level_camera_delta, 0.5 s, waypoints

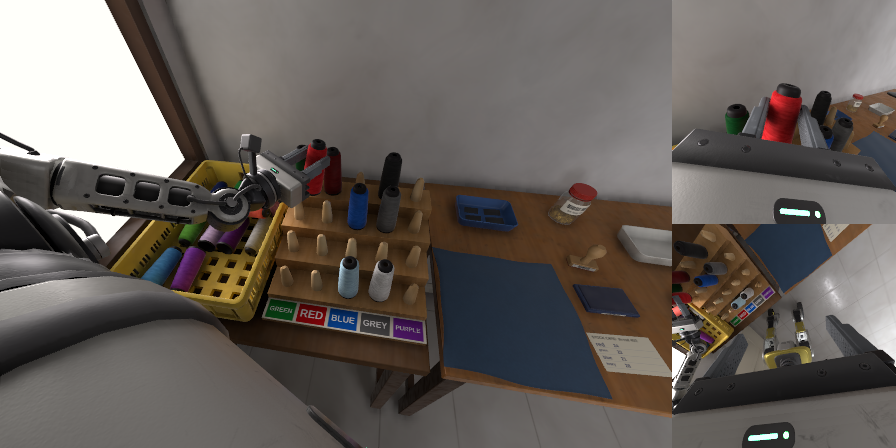R 260 14 175, 0 100 0, 83 0 -56, 110. L -42 306 461, 64 3 77, 76 11 -64, 40. Base. Head 34 48. Camera 585, 0 74 67, 100 0 0

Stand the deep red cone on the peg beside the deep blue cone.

R500500500 L520510485507500478491 B500500500 E500500
